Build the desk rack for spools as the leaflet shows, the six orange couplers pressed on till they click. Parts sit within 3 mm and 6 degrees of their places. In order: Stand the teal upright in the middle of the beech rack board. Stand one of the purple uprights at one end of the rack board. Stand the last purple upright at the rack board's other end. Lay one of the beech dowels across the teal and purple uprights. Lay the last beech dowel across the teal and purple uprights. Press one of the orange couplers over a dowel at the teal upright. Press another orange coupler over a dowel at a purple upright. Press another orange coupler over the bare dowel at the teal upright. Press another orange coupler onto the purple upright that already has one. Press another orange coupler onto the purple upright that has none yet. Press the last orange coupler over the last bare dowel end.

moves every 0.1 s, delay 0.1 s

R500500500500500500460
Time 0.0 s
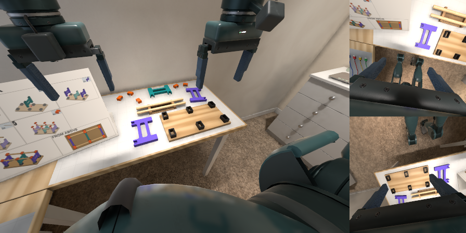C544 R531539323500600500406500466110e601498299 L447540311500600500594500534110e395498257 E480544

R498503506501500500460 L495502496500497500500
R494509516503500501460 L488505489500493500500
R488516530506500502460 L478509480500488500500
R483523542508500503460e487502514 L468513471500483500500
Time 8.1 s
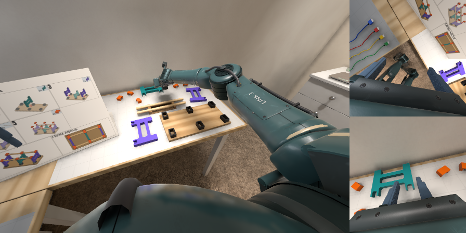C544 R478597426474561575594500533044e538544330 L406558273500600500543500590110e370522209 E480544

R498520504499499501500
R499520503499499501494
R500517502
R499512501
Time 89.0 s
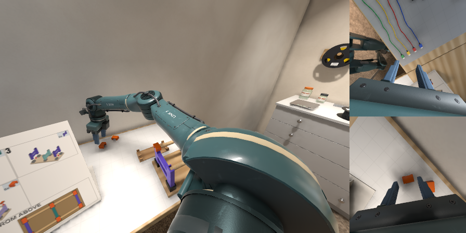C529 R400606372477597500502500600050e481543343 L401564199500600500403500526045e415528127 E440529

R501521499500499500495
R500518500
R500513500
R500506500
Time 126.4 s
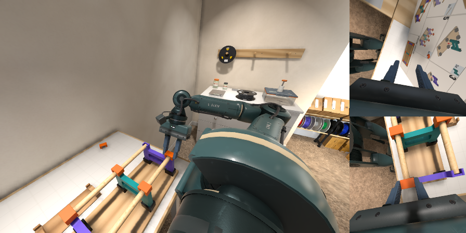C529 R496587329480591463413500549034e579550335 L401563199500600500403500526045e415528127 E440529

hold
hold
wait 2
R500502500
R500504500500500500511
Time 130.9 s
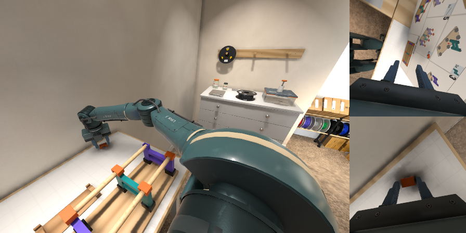C529 R402614371488597519583500555045e480549343 L401564199500600500403500526045e415528127 E440529

R500502500
hold
R500500500500500500460
R500500500500500500460
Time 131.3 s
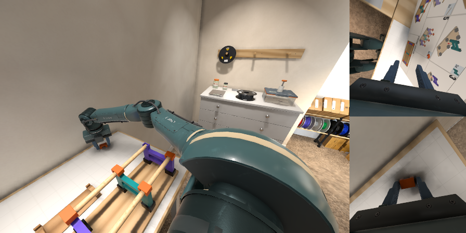C529 R402615371488597519583500555044e480549343 L401564199500600500403500526045e415528127 E440529

R500500500500500500460
hold
hold
hold
R505490498500497500500
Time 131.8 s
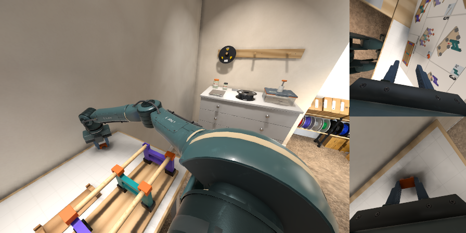C529 R402615371488597519583500555034e480549343 L401564199500600500403500526045e415528127 E440529

R512481496499491499500
R523476492498480496500
R532476487498470495500
R537476484497465495500
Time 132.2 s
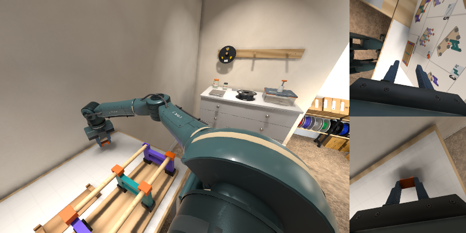C529 R411605368487598514564498577034e492544350 L401564199500600500403500526045e415528127 E440529

R539477484497463495500
R540478484497462496500
R541479483497462497500e542492510
R541480483497462499500e541491507
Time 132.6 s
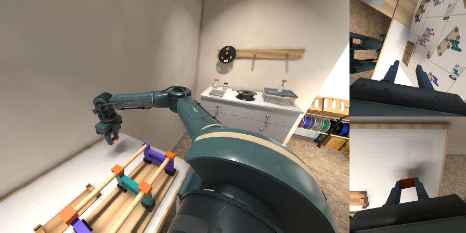C529 R428596361487599503513498599034e510540356 L401564199500600500403500526045e415528127 E440529

R542480483497462499500e540496505
R542481483496462500500e540501503
R542481484496463501500e540499500
R542482484497463502500
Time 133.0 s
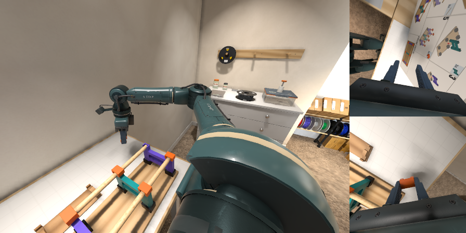C529 R447587353487599492458502591034e528539357 L401564199500600500403500526045e415528127 E440529

R542482483497462503500
R541484483497463504500
R540488484497466505500
R530497488497478503500
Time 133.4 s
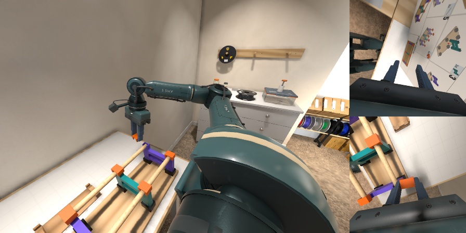C529 R465580346488598483417500556034e545540355 L401563199500600500403500526045e415528127 E440529

R519504493
R509505496500498500500
R503502499500499500500
hold
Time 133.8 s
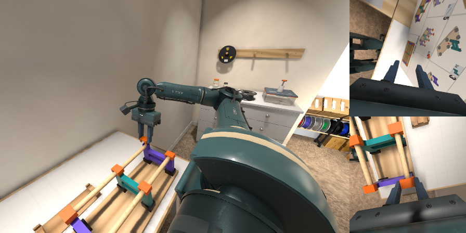C529 R470582344489597480413500549034e550542354 L401563199500600500403500526045e415528127 E440529

hold
hold
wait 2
R500505500
R501510500500500499500
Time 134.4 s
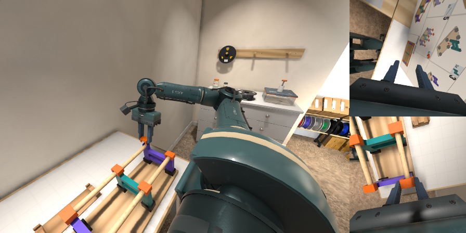C529 R470582344489597480413500549034e549542354 L401563199500600500403500526045e415528127 E440529

R501511500
R501510500
R500506500
hold
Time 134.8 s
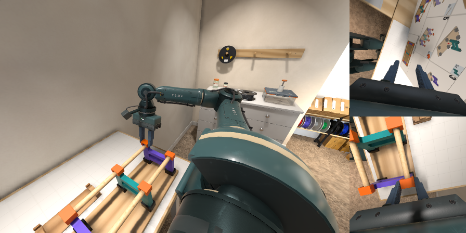C529 R470586344490597480413501549034e550543353 L401563199500600500403500526045e415528127 E440529

R500500500
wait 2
R500503500
R500506500
R500509500
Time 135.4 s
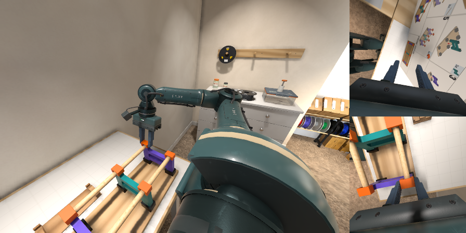C529 R470587344490597480413501549034e550543353 L401563199500600500403500526045e415528127 E440529

R501512500500500499500
R502518500500500498500
R503522500
R503523500
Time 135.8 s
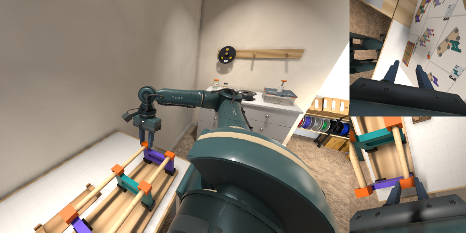C529 R470588345489597481413499549034e550543354 L401564199500600500403500526045e414528128 E440529

hold
hold
R502517500
R502511500
R501505500500500498500
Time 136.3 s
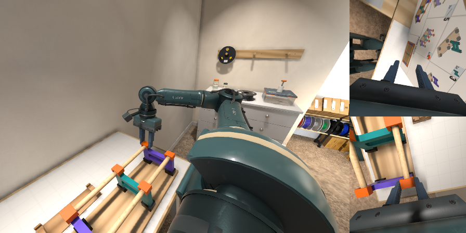C529 R470588345489597481413500549034e550543354 L401564199500600500403500526045e414528128 E440529

R501500500500500499500
R500498500
R500497500
R500497499
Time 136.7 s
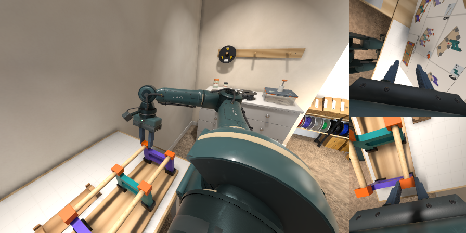C529 R470588344489597480413500549034e550543353 L401563199500600500403500526045e415528127 E440529

R500498499500500500500
hold
hold
hold
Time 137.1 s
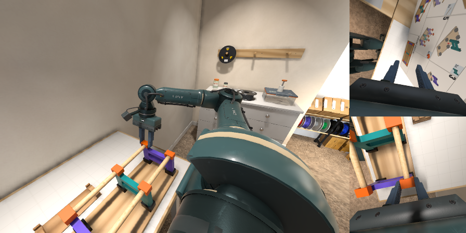C529 R470587344489598481413500549034e550543353 L401563199500600500403500526045e415528127 E440529

R501502500
R501504500500500499511
hold
hold
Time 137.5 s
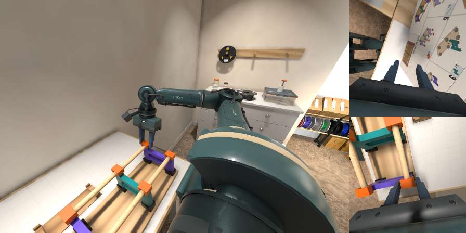C529 R470588344490598481413500549044e550543353 L401563199500600500403500526045e415528127 E440529

hold
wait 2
R500488500
R499474500e499492500
R499458500
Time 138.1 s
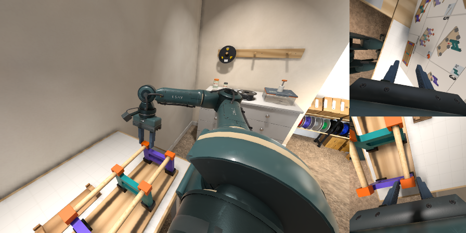C529 R470585344490598481413501549045e549542354 L401563199500600500403500526045e415528127 E440529

R499445500
R500441500
R500444500
R500457500
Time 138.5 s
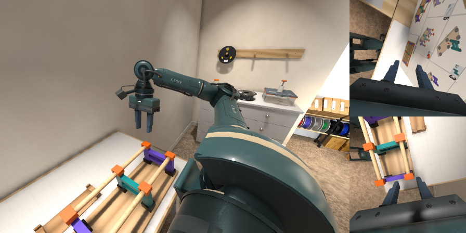C529 R470562344490598481413500549045e544537355 L401564199500600500403500526045e415528127 E440529

R500472500
R499488500
R499497500
R500500500
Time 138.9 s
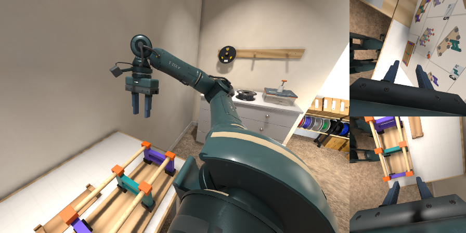C529 R470551344490598481413500549045e541534355 L401564199500600500403500526045e415528127 E440529

hold
hold
hold
hold
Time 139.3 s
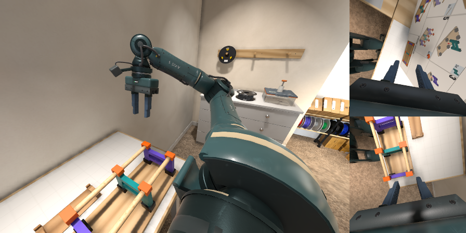C529 R470551344490598481413500549045e541534355 L401564199500600500403500526045e415528127 E440529

hold
hold
hold
hold
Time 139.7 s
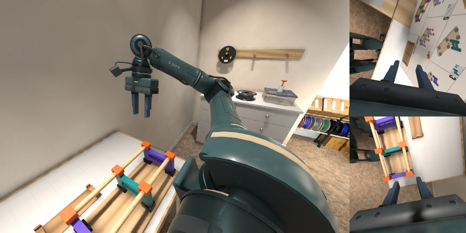C529 R470551344490598481413500549045e541534355 L401564199500600500403500526045e415528127 E440529

done
